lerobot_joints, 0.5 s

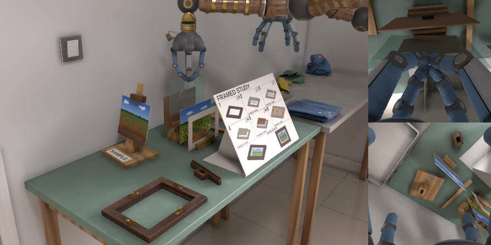R joints 37 64 -65 97 65 -116 -41, 717 -197 1130, 0 0 -100, 0 100 0, 195, tips 0 -110 179, 109 0 179, 0 109 179, -109 0 179. L joints -34 77 85 78 -74 -92 93, 804 276 1053, 1 -2 -100, 72 -69 2, 3, tips 0 11 178, 12 0 178, 0 -12 178, -12 -1 178. Torso joints 454. Base. Camera -210 1306 1433, 66 -65 -37, -70 -71 0
{"right_j1.pos": 36.7, "right_j2.pos": 64.1, "right_j3.pos": -64.6, "right_j4.pos": 97.3, "right_j5.pos": 64.5, "right_j6.pos": -115.8, "right_j7.pos": -41.3, "right_grip.pos": 100, "right_thumb_x.pos": 0.0, "right_thumb_y.pos": -109.6, "right_thumb_z.pos": 178.9, "right_index_x.pos": 109.4, "right_index_y.pos": 0.0, "right_index_z.pos": 179.0, "right_middle_x.pos": 0.0, "right_middle_y.pos": 109.4, "right_middle_z.pos": 179.0, "right_ring_x.pos": -109.4, "right_ring_y.pos": 0.0, "right_ring_z.pos": 179.0, "left_j1.pos": -34.1, "left_j2.pos": 76.7, "left_j3.pos": 84.7, "left_j4.pos": 78.1, "left_j5.pos": -74.4, "left_j6.pos": -92.4, "left_j7.pos": 93.2, "left_grip.pos": 2, "left_thumb_x.pos": 0.0, "left_thumb_y.pos": 11.1, "left_thumb_z.pos": 178.2, "left_index_x.pos": 11.7, "left_index_y.pos": 0.3, "left_index_z.pos": 177.9, "left_middle_x.pos": -0.5, "left_middle_y.pos": -12.0, "left_middle_z.pos": 178.5, "left_ring_x.pos": -11.8, "left_ring_y.pos": -1.0, "left_ring_z.pos": 178.2, "t1.pos": 454.4, "forward.pos": 0.0, "left.pos": 0.0, "turn_left.pos": 0.0}

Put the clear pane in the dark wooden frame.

{"right_j1.pos": 36.6, "right_j2.pos": 64.2, "right_j3.pos": -64.5, "right_j4.pos": 97.3, "right_j5.pos": 64.6, "right_j6.pos": -115.9, "right_j7.pos": -41.2, "right_grip.pos": 100, "right_thumb_x.pos": 0.0, "right_thumb_y.pos": -109.6, "right_thumb_z.pos": 178.9, "right_index_x.pos": 109.4, "right_index_y.pos": 0.0, "right_index_z.pos": 179.0, "right_middle_x.pos": 0.0, "right_middle_y.pos": 109.4, "right_middle_z.pos": 179.0, "right_ring_x.pos": -109.4, "right_ring_y.pos": 0.0, "right_ring_z.pos": 179.0, "left_j1.pos": -29.5, "left_j2.pos": 86.7, "left_j3.pos": 82.9, "left_j4.pos": 83.9, "left_j5.pos": -82.4, "left_j6.pos": -101.6, "left_j7.pos": 56.7, "left_grip.pos": 0, "left_thumb_x.pos": 0.0, "left_thumb_y.pos": -3.2, "left_thumb_z.pos": 169.6, "left_index_x.pos": -7.4, "left_index_y.pos": -0.5, "left_index_z.pos": 165.5, "left_middle_x.pos": 0.3, "left_middle_y.pos": 10.2, "left_middle_z.pos": 164.5, "left_ring_x.pos": 9.3, "left_ring_y.pos": 0.4, "left_ring_z.pos": 165.2, "t1.pos": 452.6, "forward.pos": -0.1, "left.pos": -0.2, "turn_left.pos": 0.0}
